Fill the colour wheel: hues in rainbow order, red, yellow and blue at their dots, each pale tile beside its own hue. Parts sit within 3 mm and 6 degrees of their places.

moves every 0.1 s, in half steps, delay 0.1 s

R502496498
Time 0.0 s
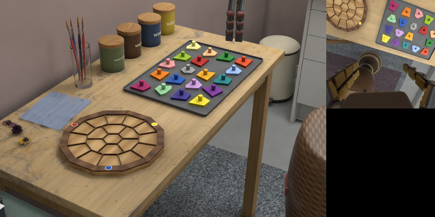C532 R551645587501600499521501598132e609522519

B499497500
B496488500
B492477500
B488466500
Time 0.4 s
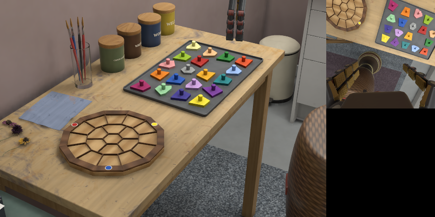C532 R552645589501600500521500598132e610522520

B485458500
B484453500
B484453500
B485456500
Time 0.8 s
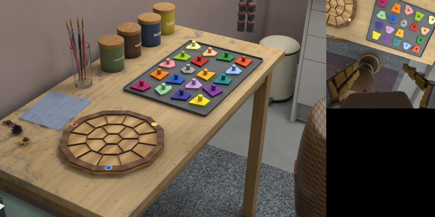C532 R563645605501600499521501598132e619522535

B487463500
B490473500
B495485500
hold
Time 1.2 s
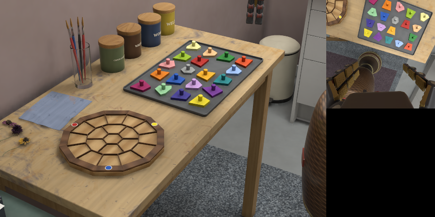C532 R570645618501600499521501598132e627522548

hold
hold
hold
hold
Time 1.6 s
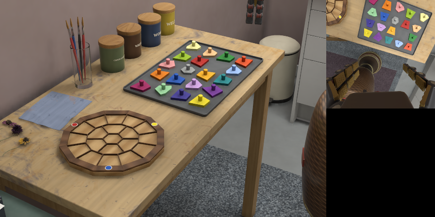C532 R569645617501600499521500598132e628522549

hold
R502498498
hold
hold
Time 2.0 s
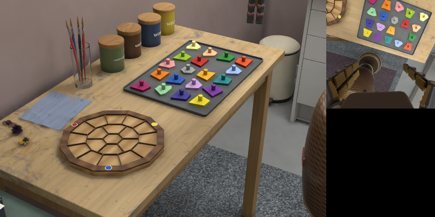C532 R570645618501600499521501598132e627522550

hold
R500498500500502500460
R498498504500506500460
R492504514500516500460
R485514526500526500500
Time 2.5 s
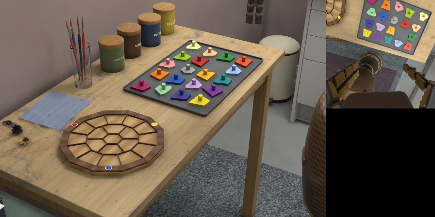C532 R569645618501600499522501597132e627522550

R473530541500540500500
R464544555502554500500
R454558569502568502460
R448566580502578502460
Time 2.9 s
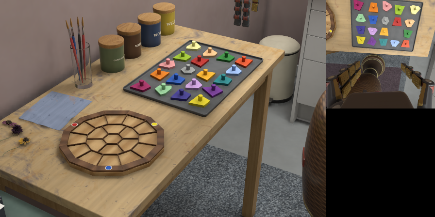C532 R564651626502600499547500588119e620525559

R444570586502586502460
R443570590502588502460
R441570590502590502460
R440570588504590502460
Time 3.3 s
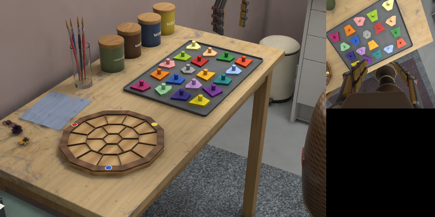C532 R553665643501600498588500548083e606535577

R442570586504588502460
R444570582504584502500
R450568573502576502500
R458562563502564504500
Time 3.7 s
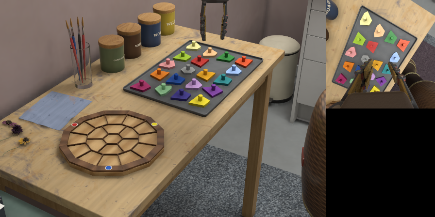C532 R541680661501600499599498489046e594551593

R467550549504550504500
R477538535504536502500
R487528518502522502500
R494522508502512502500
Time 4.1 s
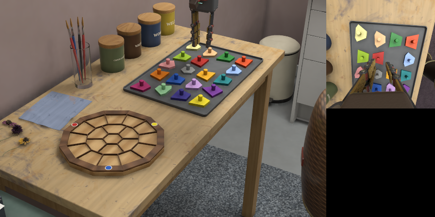C532 R534692672501600499589499454033e587563602

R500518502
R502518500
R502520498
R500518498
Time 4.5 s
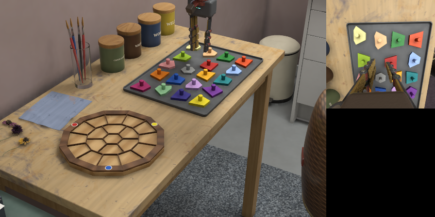C532 R533697673500600500586500449033e586566604

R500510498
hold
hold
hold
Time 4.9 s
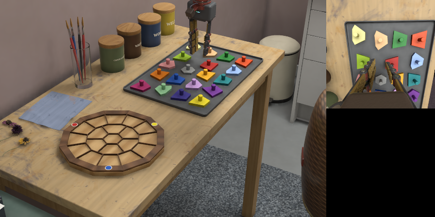C532 R532700673500600500586500449033e585568605

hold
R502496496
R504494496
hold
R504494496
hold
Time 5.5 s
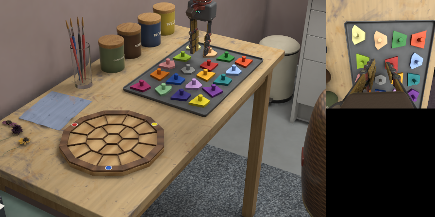C532 R533699673500600500586500449033e585568605

hold
hold
R508496490
R517494481
R529494467
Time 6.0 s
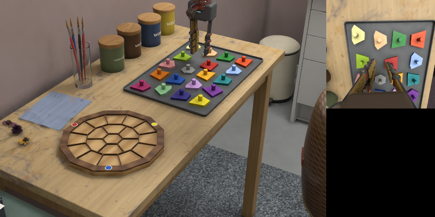C532 R533700672500600500586500449033e586567605

R535492461
R533496461
R523496473
R512496488
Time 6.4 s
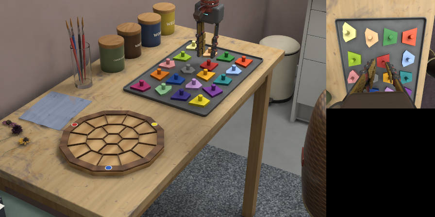C532 R539699666500600500586500449033e589562601

hold
hold
hold
hold
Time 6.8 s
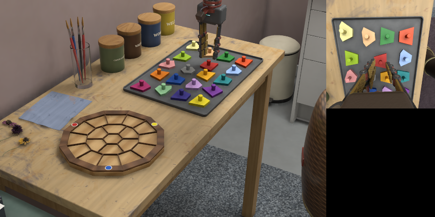C532 R540699664500600500586500449033e589561600

R502506496
R502518498
R504528498
R502524500
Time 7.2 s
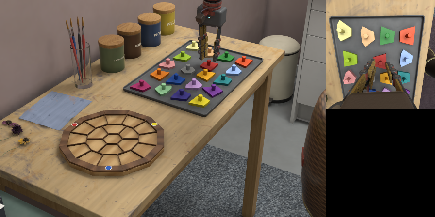C532 R540702664500600500586500449033e589562601

R502518498
R502510498
R502504496
hold
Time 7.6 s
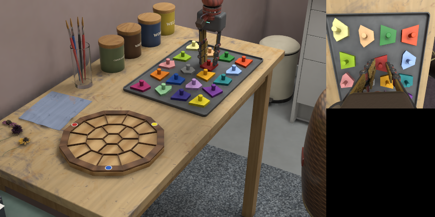C532 R541706664500600500586500449033e588565602

hold
R502496498500500500466
hold
hold
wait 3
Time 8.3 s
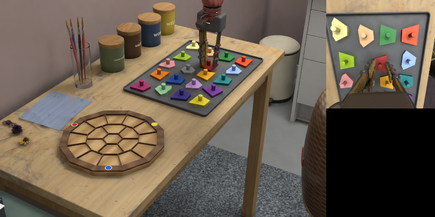C532 R541706664500600500586500449029e588565603

hold
hold
hold
hold
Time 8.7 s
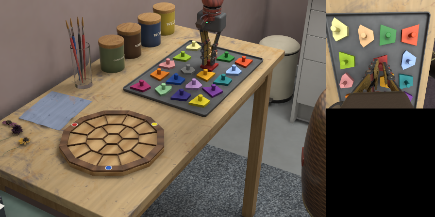C532 R541706664500600500586500449012e588565603

hold
hold
R502488498
R500478498
R498456496500498500500
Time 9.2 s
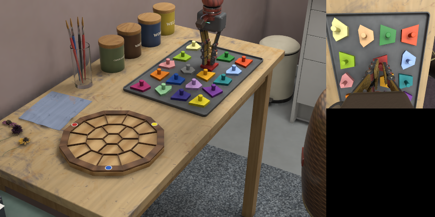C532 R541705664500600500586500449012e588565602

R496442490500494500500
R485430480500484500500
R473432465500474500500
R455448449500458500500
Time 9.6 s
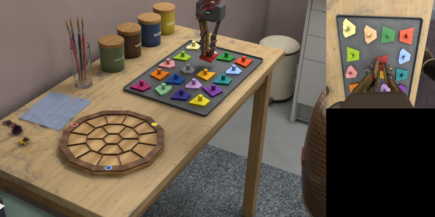C532 R539694662500600500590500456012e590559599

R440468434500444500500
R424486418500430500500
R413492406500420500500
R407496399500414500500
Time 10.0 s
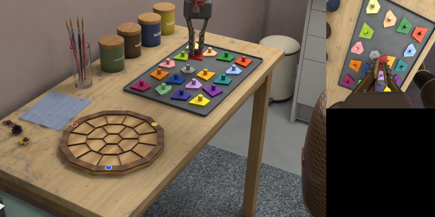C532 R525689649500600500600500495012e586555590

R405496395500412500500
R403496395500410500500
R403496395500410500500
R403496395498410500500
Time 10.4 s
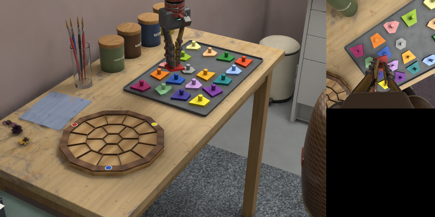C532 R506689628501600501584499554012e576555581

R403496395498410502500
R405498395500410502500
R405496397500410502500
R405496395500410500500
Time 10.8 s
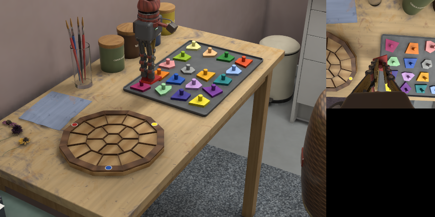C532 R486689607500600501536499593012e566559571

R403496397500410500500
R403498397500410502500
R405496397498410502500
R407496399498412502500
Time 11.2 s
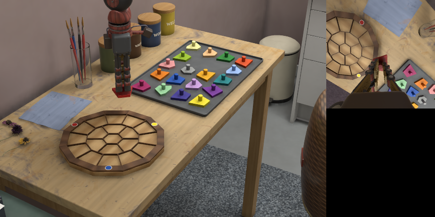C532 R466689587501600501474499597012e556566561

R411496403500416502500
R421496414500424502500
R432496426500434502500
R450496445500450502500
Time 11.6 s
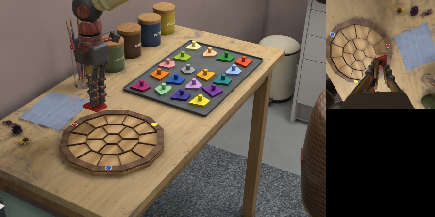C532 R449689568501600501427500568012e545576551

R465498461500464502500
R479502479498478502500
R492508490498488500500
R500516498
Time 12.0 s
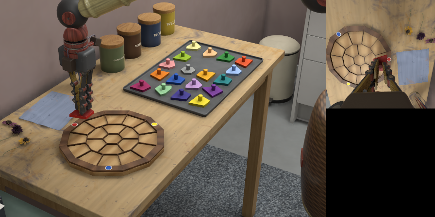C532 R441690560500600500413500549012e541583547

R502520500
R504520502
R502516502
R504508502
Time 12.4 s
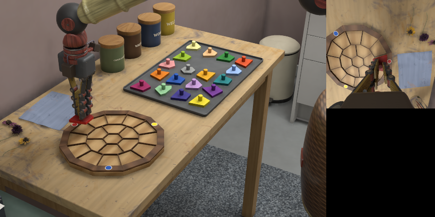C532 R441694560500600500412500548012e539586547

R504502502
hold
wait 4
R504496504
hold
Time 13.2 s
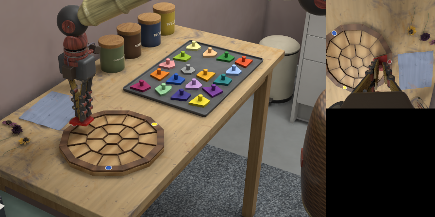C532 R441695560500600500412500548012e539586547

hold
R504496502
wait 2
R504508504
R504518508
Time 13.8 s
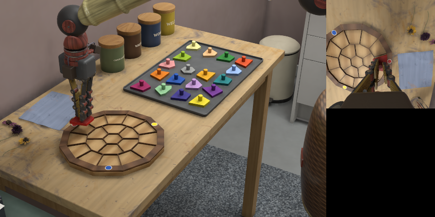C532 R441695560500600500412500548012e539586547

R504528510500502500500
R500528508
R502524504
R502518502500500502500
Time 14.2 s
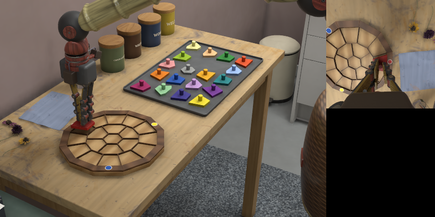C532 R441701562501600500413501549012e538590548

R504510502
R504506502
hold
hold
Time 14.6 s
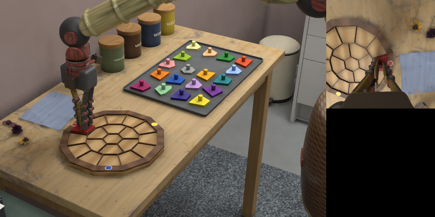C532 R441704562500600500413500549012e538591548

R502500502500500500515
hold
hold
hold
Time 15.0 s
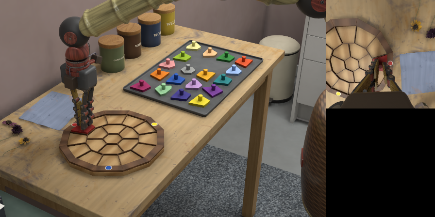C532 R441704562500600500413500549012e537592548

R504496500
hold
hold
hold
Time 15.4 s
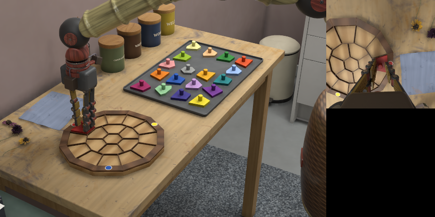C532 R441705562500600500413500549027e537591548

hold
R502490502
R504482502
R506468504500502500500
R512458508500504500500
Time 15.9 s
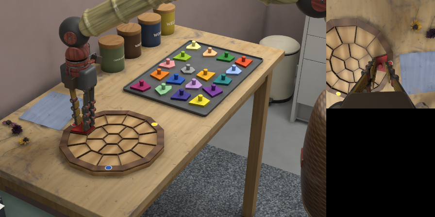C532 R441703562500600500413500549027e538591548

R523450517500510500500
R537454529500518500500
R553468544500530500500
R570482556500540500500
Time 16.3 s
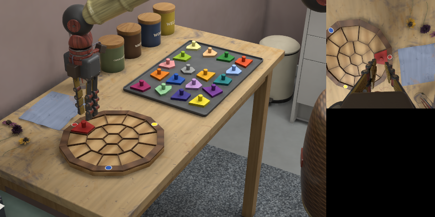C532 R445695565500600500417500555027e541583549

R586492572498550500500
R598496581498556500500
R609496589500560498500
R611496591500562498500
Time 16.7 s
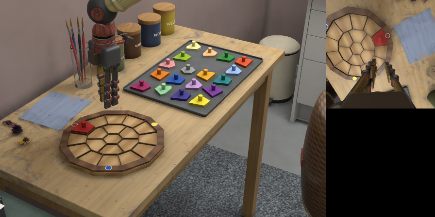C532 R461693578499600500439500579027e551571556

R611496593500564498500
R611498593500564498500
R611498591500564498500
R611498591500564500500
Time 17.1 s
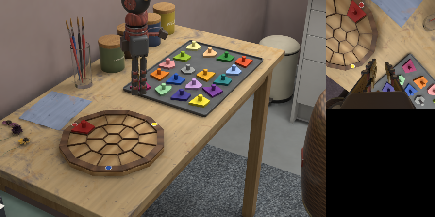C532 R482693596500600500478500598027e562561565

R611496591500564500500
R611496591500562498500
R611496589500562498500
R611498589500564498500
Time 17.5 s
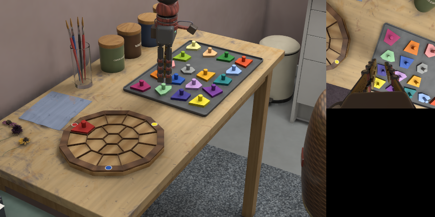C532 R504693614499600500522501597027e574555574

R611496591502564498500
R611498589502564498500
R611496589502562498500
R609496589500562498500
